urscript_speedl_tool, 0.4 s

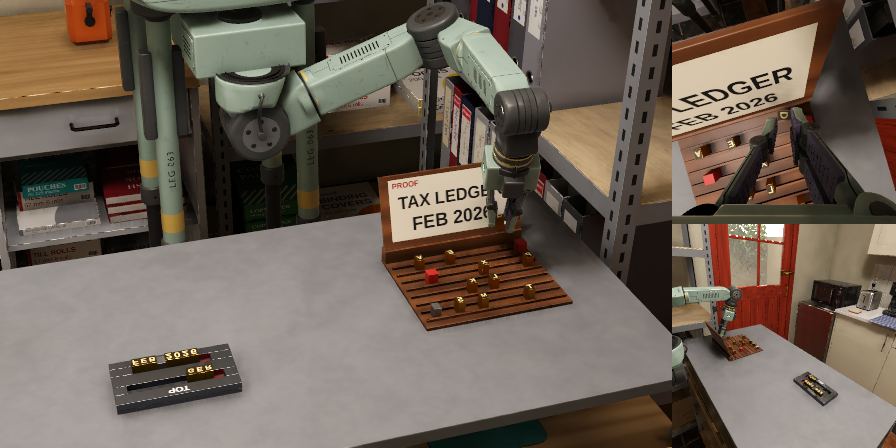R 277 917 1570, 0 94 34, 100 0 1, 16. Base. Camera 998, 0 51 86, 100 0 0

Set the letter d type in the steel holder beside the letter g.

speedl(in_tool([0.001, -0.015, -0.026, -0.21, -0.11, 0.67]), a=5)
rq_move(227)
set_base([0.000, 0.000, 0.000])
